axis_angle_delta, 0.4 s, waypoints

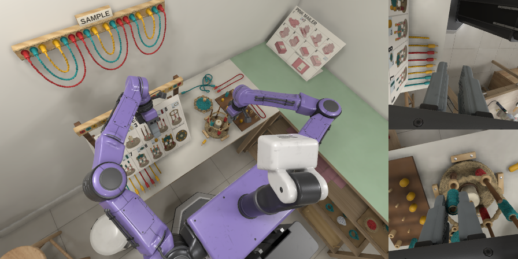R 387 -331 162, 0 -1 -100, 3 100 -1, 17. L 470 68 312, -50 1 -87, -87 2 50, 19. Base. Camera 122 215 1096, 31 -33 -89, -59 -80 9

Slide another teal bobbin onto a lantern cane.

right position: 0.0 0.0 -2.8; rotation: 0.43 -0.90 0.06 0.3; gripper: 1.3
left position: 0.0 0.0 0.0
base: 0.0 0.0 0.0
